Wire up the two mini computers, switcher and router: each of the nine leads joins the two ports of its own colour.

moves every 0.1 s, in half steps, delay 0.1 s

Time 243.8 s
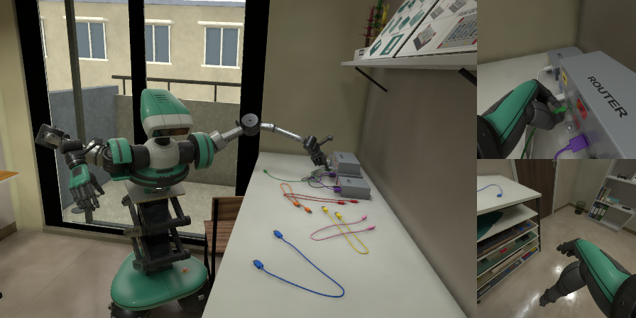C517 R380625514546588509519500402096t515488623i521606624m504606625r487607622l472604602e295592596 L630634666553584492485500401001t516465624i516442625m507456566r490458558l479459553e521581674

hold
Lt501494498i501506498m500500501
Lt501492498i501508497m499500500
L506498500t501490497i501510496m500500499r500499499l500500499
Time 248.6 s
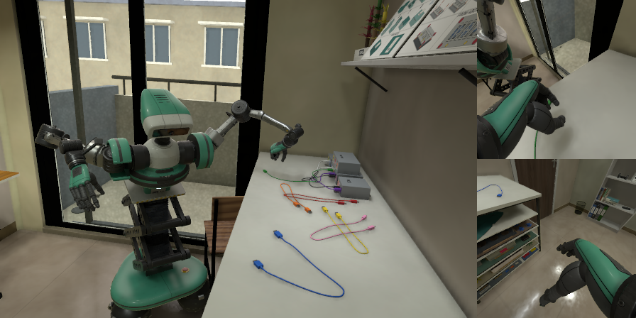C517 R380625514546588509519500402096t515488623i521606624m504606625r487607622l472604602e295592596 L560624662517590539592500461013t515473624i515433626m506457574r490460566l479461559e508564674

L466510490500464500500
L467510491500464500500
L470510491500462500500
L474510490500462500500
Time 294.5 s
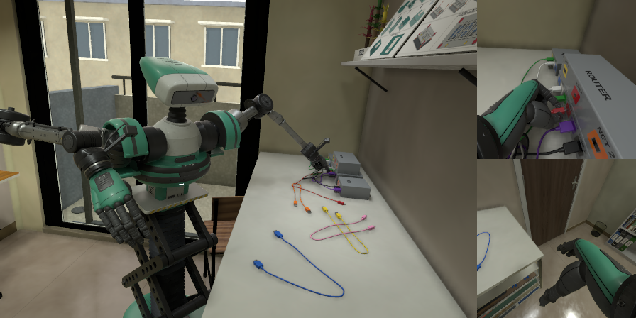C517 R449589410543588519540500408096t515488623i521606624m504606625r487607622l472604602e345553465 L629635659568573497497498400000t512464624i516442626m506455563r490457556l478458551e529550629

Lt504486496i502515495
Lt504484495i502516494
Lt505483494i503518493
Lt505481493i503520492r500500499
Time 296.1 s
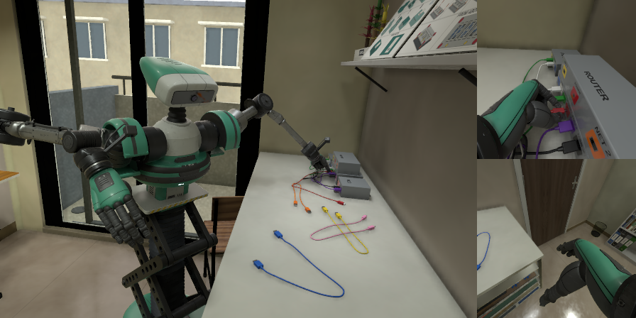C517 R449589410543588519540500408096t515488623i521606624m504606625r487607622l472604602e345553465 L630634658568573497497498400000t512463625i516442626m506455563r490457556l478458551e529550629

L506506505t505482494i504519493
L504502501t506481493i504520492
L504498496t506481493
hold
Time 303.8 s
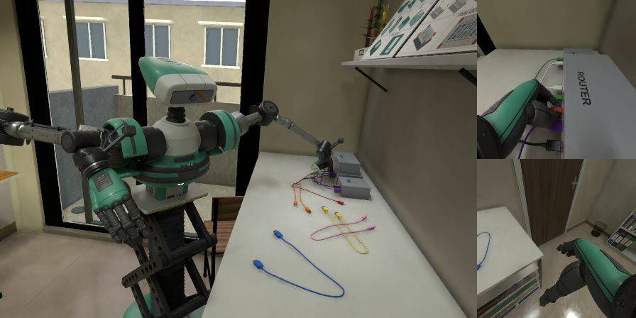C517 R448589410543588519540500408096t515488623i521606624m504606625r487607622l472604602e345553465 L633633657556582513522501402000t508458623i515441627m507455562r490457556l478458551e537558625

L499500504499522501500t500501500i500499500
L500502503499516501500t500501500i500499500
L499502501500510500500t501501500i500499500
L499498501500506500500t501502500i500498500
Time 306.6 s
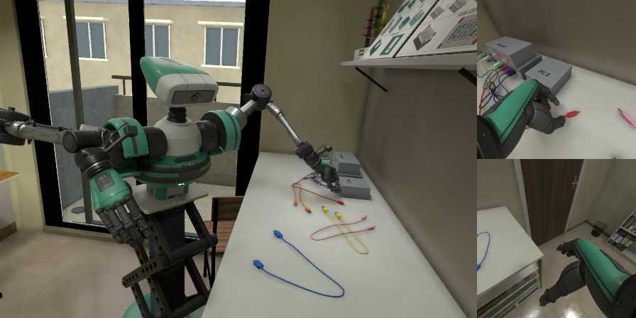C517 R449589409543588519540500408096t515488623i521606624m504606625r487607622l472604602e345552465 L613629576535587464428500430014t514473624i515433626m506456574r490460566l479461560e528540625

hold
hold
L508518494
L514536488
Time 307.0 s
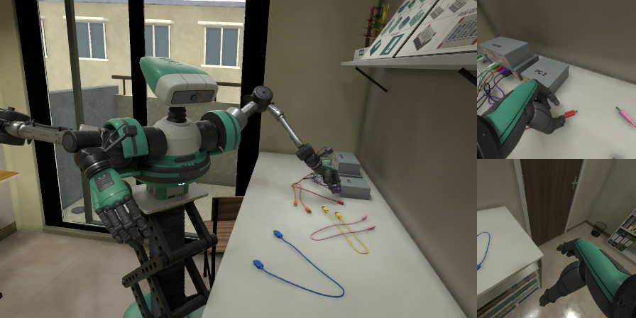C517 R449589409543588519540500408096t515488623i521606624m504606625r487607622l472604602e345552465 L614629576535586464427500431014t514473624i515433626m506456574r490460566l479461560e529541625

L515540487499502501500
L514534488
L510526490
L508520491
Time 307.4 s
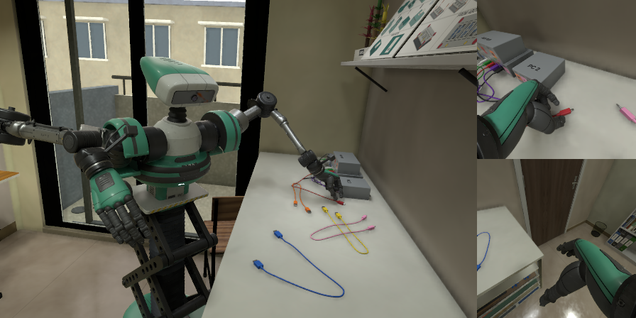C517 R449589409543588519540500408096t515488623i521606624m504606625r487607622l472604602e345552465 L617637573534587463427500432014t514473624i515433626m506456574r490460566l479461560e534548624

L505514494
L503508497
L501504499
Li500501499
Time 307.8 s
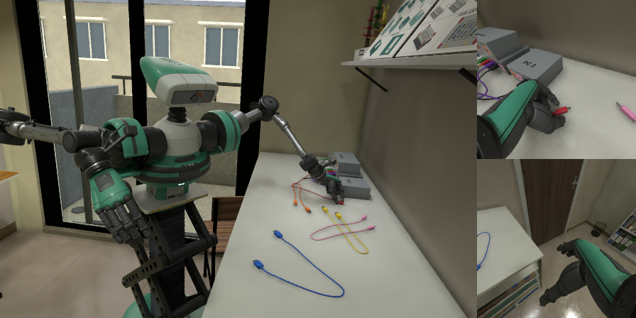C517 R449589409543588519540500408096t515488623i521606624m504606625r487607622l472604602e345552465 L618640572534586463427500432013t515473624i515433626m506456574r490460566l479461560e536552624

Lt501500500
hold
Lt500498500i499501500
L500500500t499496500i500507500
Li501508500
Lt500496500i501504500
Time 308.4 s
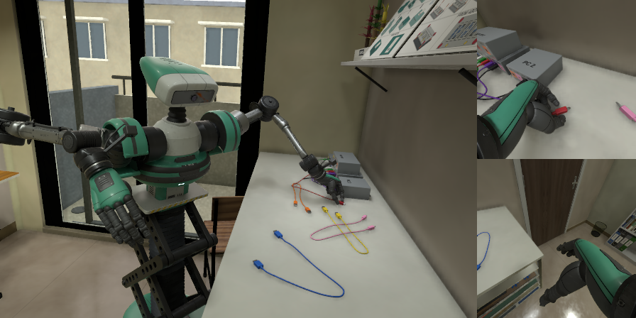C517 R449589409543588519540500408096t515488623i521606624m504606625r487607622l472604602e345552465 L618640572534586463427500432010t515471624i515436625m506456574r490460566l479461560e536552624

Lt499496500i500503500
Lt500496500
Li500501500
Lt500495499i501504499m500500499r500500499
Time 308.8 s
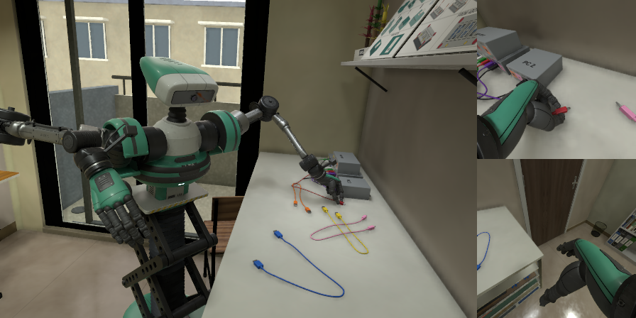C517 R449589409543588519540500408096t515488623i521606624m504606625r487607622l472604602e345552465 L618640571534586463427500432004t516467625i516442625m506456574r490460566l479461560e536552624

Lt500491497i501508497m500500497r500500497l501500497
Lt500494498i501506498
L500498500i501504499m500500497r500500497
L500492500m500500497r500500497l500500498
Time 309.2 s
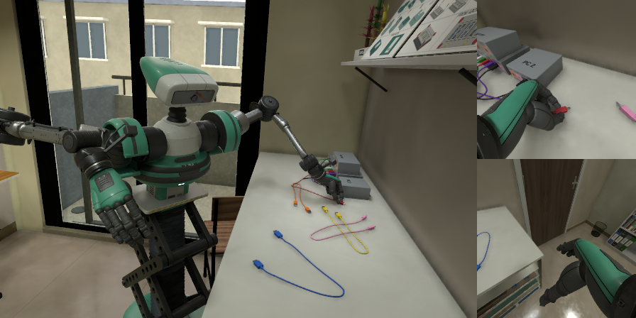C517 R449589409543588519540500408096t515488623i521606624m504606625r487607622l472604602e345552465 L618640572534586463427500432001t516465624i516443625m507456572r490460564l479461558e536552624

L499482501t500496499m500500497l500499498
L483466509m500500497r500499498
L467454521
L456442538500496500500
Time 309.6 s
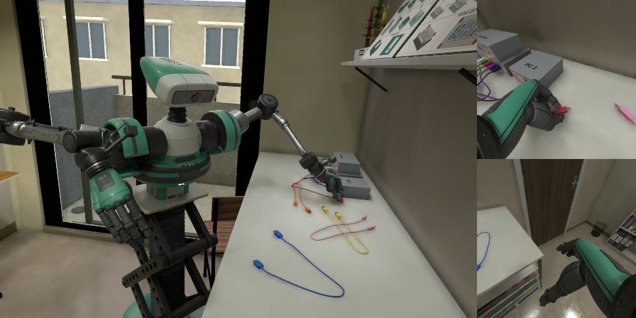C517 R449589409543588519540500408096t515488623i521606624m504606625r487607622l472604602e345552465 L617637572534586463427500432001t516465624i516442625m507456568r490460561l479460555e534548624

L452436551500488500500
L457438564500484500500t500494498i500506498m500500499r499499499l500499499
L463444575500482500500t501493498i501507498m500500498r499499498l500499498
L472452583499482501500t501492498i501508498m500500497r500499498e425458504
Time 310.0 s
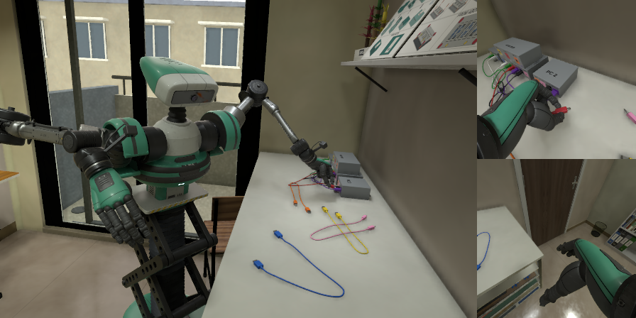C517 R449589409543588519540500408096t515488623i521606624m504606625r487607622l472604602e345552465 L608624583537586466432500427001t515465624i516443625m507456567r490459560l479460555e521533625

L478460589500482500500t501491498i501509497r500499498l500499498e427486520
L488468592501482501500t501492498i501508497m500499498r500499498l500499498e435510532
L495474596501482501500t501496499i501504499m500500499l500500499e445520533
L501482599500482500500i500503499m500500501r500500501l501501501e458518524
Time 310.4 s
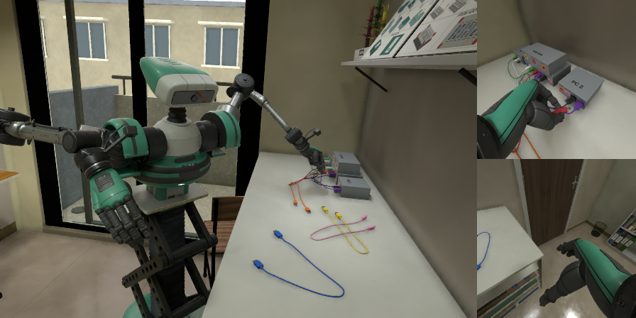C517 R449589409543588519540500408096t515488623i521606624m504606625r487607622l472604602e345553465 L603615602542586471443500418001t515465624i516443625m507455564r490458557l478458552e505529629

L507486599500482500500t501496499m500501502r500501502l501501502e472506512
L512492599500482500500m500501503
L518496598500482500500t501497499r500501501l500500501
L523502595501482499500r500500501l500500501
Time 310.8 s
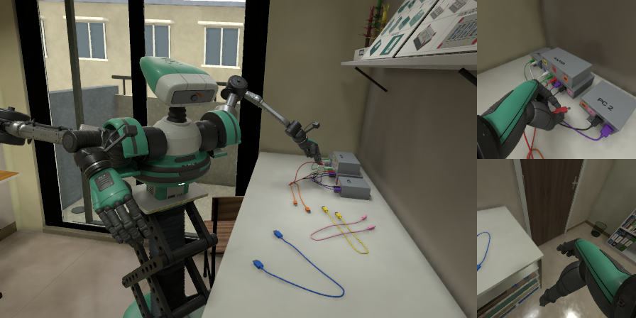C517 R449589409543588519540500408096t515488623i521606624m504606625r487607622l472604602e345552465 L604612624545586476454499411001t516465624i516442625m507456566r490458559l479459553e498531633

L530506594501480499500t501496499
L536512591500478500500t500495499i501505499
L543516586500478500500t500494498i501506498r500500499
L551522574501476499500t500493498i501508497m500499498l500500499
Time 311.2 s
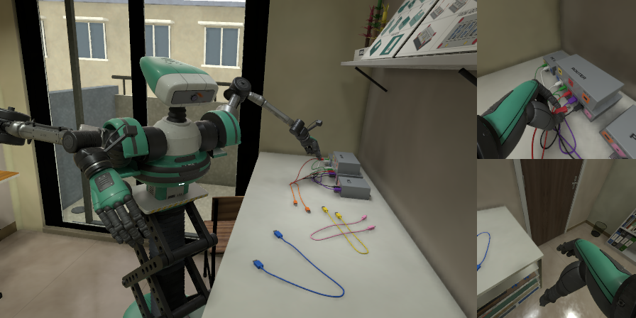C517 R449589410543588519540500408096t515488623i521606624m504606625r487607622l472604602e345552465 L611613645548586483467499406001t516466624i516442625m507456567r490458560l478459554e504534633

L556526560501474499500t500492498r500499498l500499498
L552526538501476499500t500491497i501509497m500500497r500499498
L543520515501482499500t501489497i502510497m500500498r500499498l500499498
L526510502501490499500
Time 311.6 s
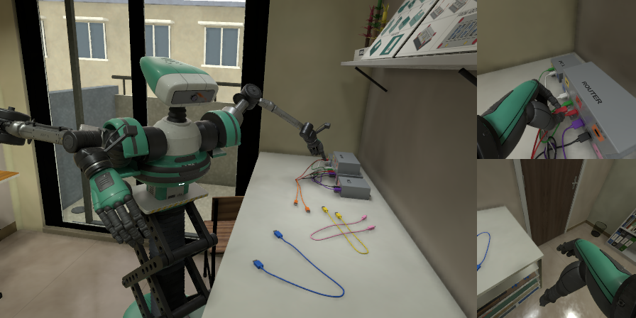C517 R449589410543588519540500408096t515488623i521606624m504606625r487607622l472604602e345552465 L622618658551586491484499401001t516466624i516443625m507456565r490458558l478459552e517541632

Lt500493498i501507498m500499499
L500498500t500497499i500503499m499500500l501500500
Lm500500502r500501501l501501502
Lm500501503r500501502
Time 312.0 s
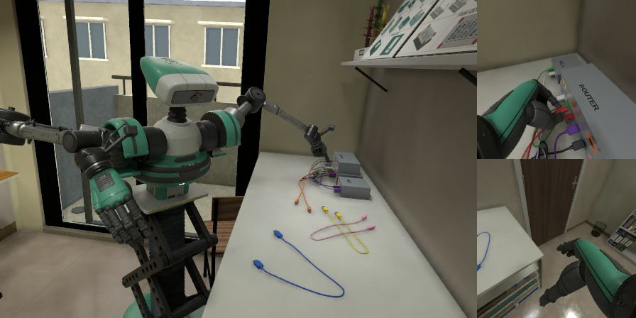C517 R449589409543588519540500408096t515488623i521606624m504606625r487607622l472604602e345552465 L625619659552585494488500401002t516466624i516443625m507455563r490457557l478458551e520544632

Lm500501503r500501503l500501502
L501500499l500501502
L507498498
L513498501500502500500
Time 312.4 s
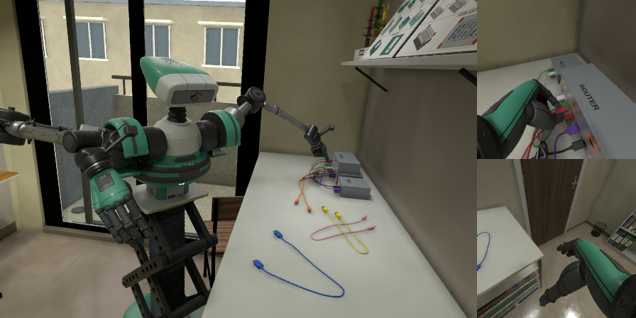C517 R449589409543588519540500408096t515488623i521606624m504606625r487607622l472604602e345552465 L625619659552585494488500401001t516466624i516443625m507456567r490459560l478460554e520544632

L511498500
L508500500500502500500
hold
L503500500
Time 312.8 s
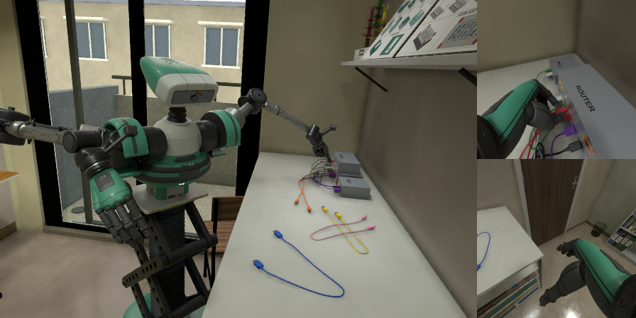C517 R449589410543588519540500408096t515488623i521606624m504606625r487607622l472604602e345552465 L628619659552585493487500401001t516466624i516443625m506456567r490459560l478460555e522545632

L503500500
L504500501
L504500498
Lt501495499i501506498
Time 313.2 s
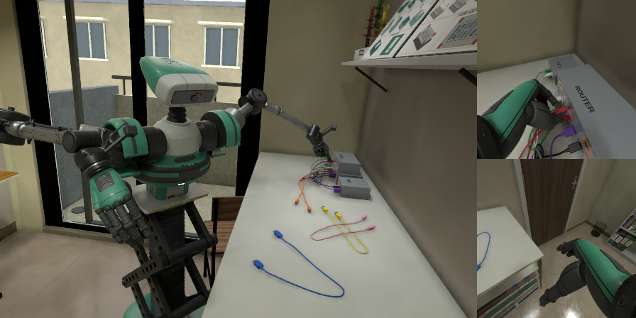C517 R449589409543588519540500408096t515488623i521606624m504606625r487607622l472604602e345552465 L628619659552585493487500401001t516466624i516443625m506456567r490459560l478460555e522545632

L501498496500498500500t501493498i501508497m500499499r500500499l501499499
L503496497500496500500t502490497i502510496m500499498r500499498l501499498
L504498498500496500500t502488496i502511496m500500497r500499497
L503500500500496500500t501490497i501509497m500500497l500499498
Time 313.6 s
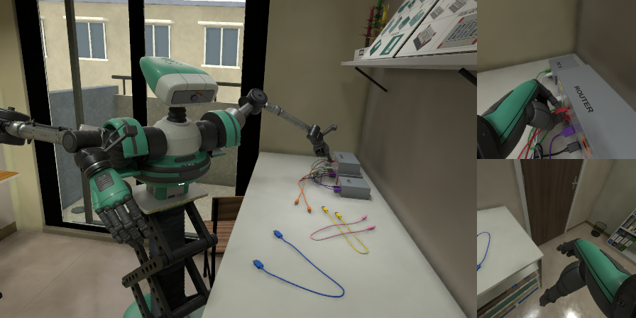C517 R449589410543588519540500408096t515488623i521606624m504606625r487607622l472604602e345552465 L628619658552585494488500401001t516466624i516444625m506455566r490458559l479459554e523545631

L504502498500496500500t502489497i502510497r499499498
L504504498500496500500t502488496i502512495m500499499
L504502498500494500500t502486495i502514494l500500499
L504500496t503485495i503516494
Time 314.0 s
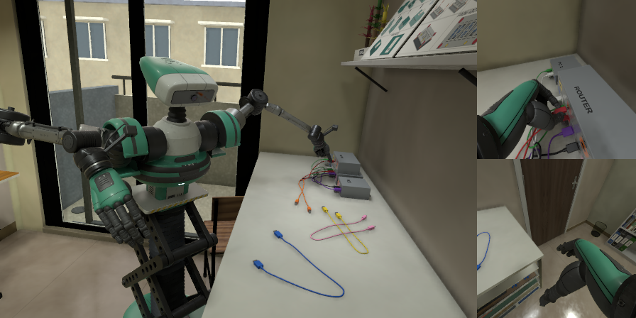C517 R449589410543588519540500408096t515488623i521606624m504606625r487607622l472604602e345552465 L629619658552585496491500400001t515465624i516443625m507455563r490457557l478458552e523546631

L503500497500498500500i503515494
L504500498
hold
L504500498
